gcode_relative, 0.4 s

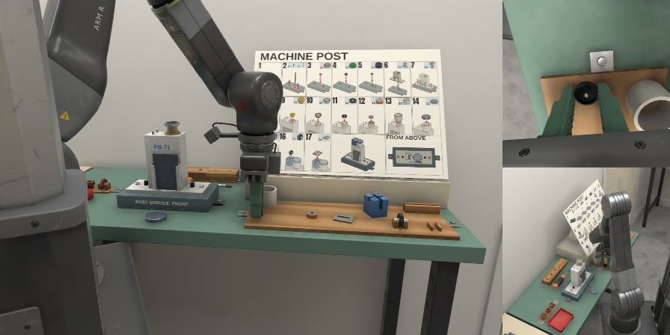R 110 -371 23, 0 0 -100, 85 -52 0, 24. Camera -490 -96 303, 88 -39 -28, -40 -91 -1

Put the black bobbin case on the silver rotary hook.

G91 G1 X1.0 Y0.7 Z20.5 A0.0 B0.0 C0.0 S14.8
